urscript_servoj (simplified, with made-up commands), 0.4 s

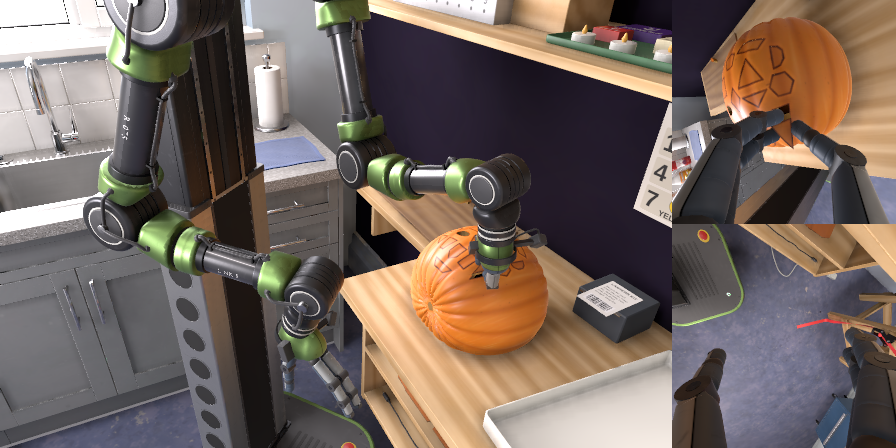R joints -7 -31 117 5 -107 16, 258 -204 67, 30 -6 -95, 94 -14 31, 126, tips 0 -75 146, 12 74 147, -12 74 147. L joints -28 10 101 -5 -105 139, 458 103 213, -15 61 -78, 37 -70 -62, 8, tips 0 16 146, 12 -9 147, -12 -11 146. Torso joints 815. Base. Camera 571 -719 778, -40 76 -52, 89 47 -1
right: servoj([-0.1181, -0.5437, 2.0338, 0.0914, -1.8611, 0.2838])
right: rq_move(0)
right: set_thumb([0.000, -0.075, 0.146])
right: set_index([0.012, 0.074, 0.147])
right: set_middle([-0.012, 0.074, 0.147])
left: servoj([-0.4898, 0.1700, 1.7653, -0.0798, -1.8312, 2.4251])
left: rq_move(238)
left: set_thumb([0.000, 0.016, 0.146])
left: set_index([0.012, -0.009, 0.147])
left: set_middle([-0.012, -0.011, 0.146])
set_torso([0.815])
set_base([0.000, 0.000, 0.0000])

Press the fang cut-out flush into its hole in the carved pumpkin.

left: servoj([-0.4856, 0.1655, 1.7705, -0.0796, -1.8315, 2.4207])
left: rq_move(255)
left: set_thumb([0.000, 0.010, 0.144])
left: set_index([0.012, -0.005, 0.146])
left: set_middle([-0.012, -0.004, 0.143])
